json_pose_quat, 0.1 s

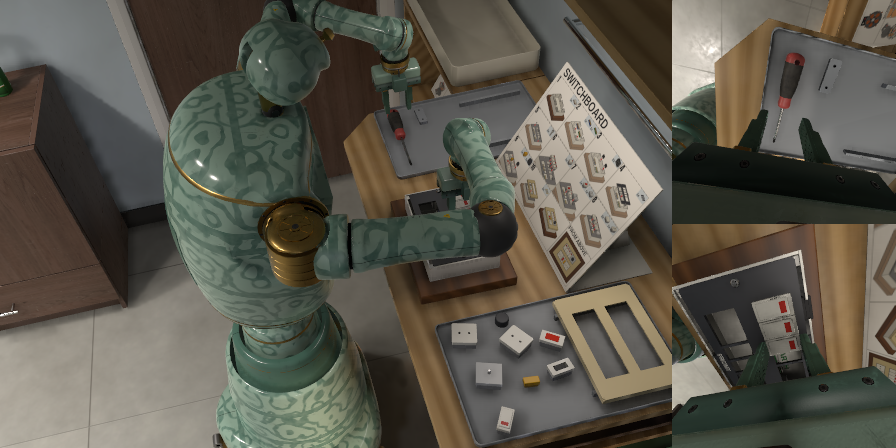R 455 -7 94, 0 -1 -100, 100 -4 0, 44. L 408 370 110, 0 0 -100, 100 -2 0, 44. Base. Camera 85 -1005 1242, 6 67 -74, 97 -21 -11
{"right": {"position": [0.455, -0.007, 0.094], "rotation": [0.003, 0.722, 0.692, -0.003], "gripper": 0.044}, "left": {"position": [0.408, 0.370, 0.110], "rotation": [0.001, 0.713, 0.701, 0.001], "gripper": 0.044}, "base": [0.000, 0.000, 0.000]}

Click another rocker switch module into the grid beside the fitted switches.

{"right": {"gripper": 0.055}, "left": {"position": [0.409, 0.369, 0.110]}}
